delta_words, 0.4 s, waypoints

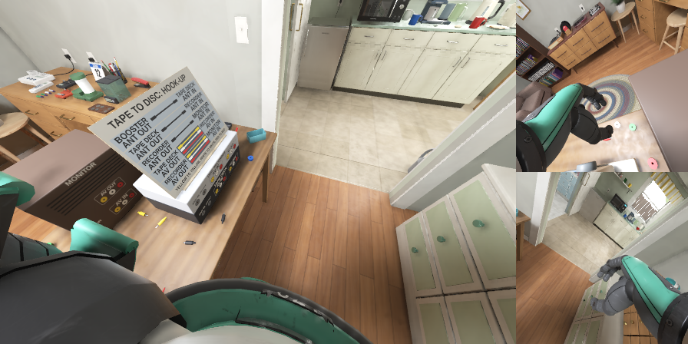R 475 99 62, 5 99 13, 33 -14 93, 44, tips 16 17 125, 24 76 125, 6 76 125, -10 40 66, -21 39 59. L -756 379 181, 2 100 6, 98 0 -19, 42, tips 15 -18 124, 23 -75 125, 6 -76 125, -10 -40 66, -22 -39 60. Base. Head 20 48. Camera 644, -1 77 64, 100 2 0

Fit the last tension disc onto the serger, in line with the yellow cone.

R right 0 open 1t500500500i500500500m500500500r500500499l500500500 L left 56 down 143 near 49 tipaway 1 ccw 22 open 1t500500500r500500500l500500500 B500500500
